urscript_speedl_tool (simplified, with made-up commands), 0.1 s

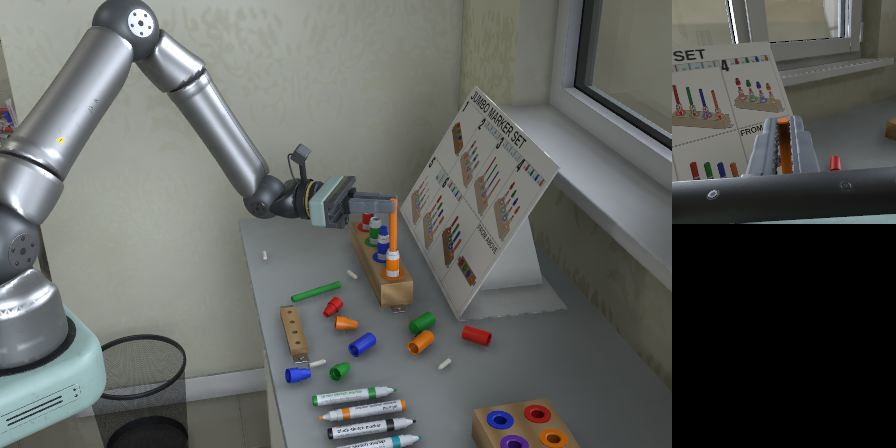R 73 584 1208, 94 -7 -33, -33 0 -95, 10. Base. Camera 763, -1 46 89, 100 2 0

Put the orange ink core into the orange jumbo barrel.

speedl(in_tool([-0.013, -0.004, 0.001, 0.00, 0.00, 0.00]), a=5)
rq_move(254)
set_base([0.000, 0.000, 0.00])
